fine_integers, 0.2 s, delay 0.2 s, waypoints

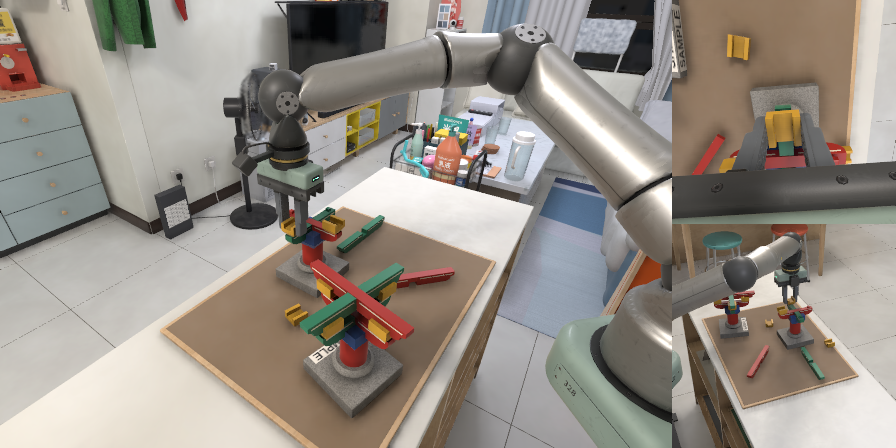R 493 -344 926, 0 1 -100, 69 -72 -1, 29. Camera 524 233 1283, -16 -84 -53, -98 18 1
49303,-34420,92593,-29110,-11625,33,2931

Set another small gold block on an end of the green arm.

49259,-34473,92476,-29092,-11629,-12,4431
